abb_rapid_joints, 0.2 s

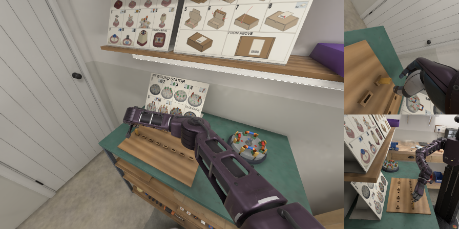R joints 79 -3 -90 59 46 -53 11, 629 142 950, 38 -27 -89, 57 82 0, 13, tips 12 22 105, 12 57 106, 5 36 62, -8 34 55, -18 33 50. Torso joints 687. Base. Head -7 39. Camera 136 -12 1418, 77 -10 -63, -13 -99 0
MoveAbsJ [79.4,-3.4,-89.9,59.1,46.4,-53.0,11.1], vmax, fine, tool0;
g_MoveTo 12.7;
Set_thumb [12.4,21.6,104.5];
Set_index [12.4,57.4,105.5];
Set_middle [5.2,36.4,62.3];
Set_ring [-8.2,33.6,55.2];
Set_little [-17.7,32.6,49.8];
Set_torso [686.6];
Set_base [0.0,0.0,0.0];
Set_head [-7.3,39.3];

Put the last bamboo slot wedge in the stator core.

MoveAbsJ [77.1,-4.0,-90.6,57.5,44.3,-51.0,11.7], vmax, fine, tool0;
g_MoveTo 12.5;
Set_thumb [12.6,21.6,104.6];
Set_index [12.2,57.1,105.5];
Set_middle [5.0,36.5,62.5];
Set_little [-17.5,32.6,49.6];
Set_head [-7.1,39.5];
